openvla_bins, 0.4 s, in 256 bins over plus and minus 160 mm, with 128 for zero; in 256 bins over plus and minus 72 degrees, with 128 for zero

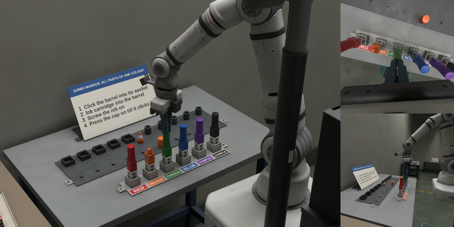R -12 48 1687, 0 86 50, 56 -42 72, 4. Base. Camera 1036, -1 -87 -49

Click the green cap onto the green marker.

127 123 125 128 128 128 16 128 128 128
